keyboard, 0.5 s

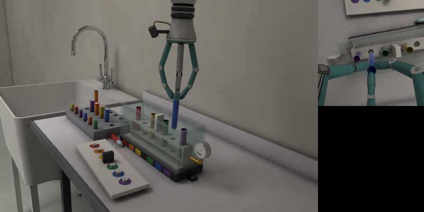R 59 194 710, 0 100 0, 4 0 100, 12, tips 0 -11 199, 11 7 199, -11 7 199. Base. Camera 411, 2 30 95, 100 -5 0

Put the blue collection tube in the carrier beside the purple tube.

> f54 x12 index 0 2 0 middle 0 -1 -1
